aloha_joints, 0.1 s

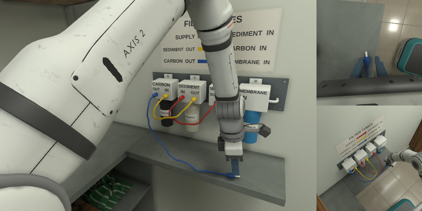R joints 5 48 105 -15 20 80, 615 -67 54, 14 -10 -99, -94 -32 -10, 29. Torso joints 574. Camera 59 -200 483, 74 58 -35, 60 -80 -6
[0.085, 0.836, 1.826, -0.259, 0.344, 1.400, 0.26, 0.574]

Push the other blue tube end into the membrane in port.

[0.073, 0.844, 1.831, -0.274, 0.320, 1.428, 0.26, 0.574]
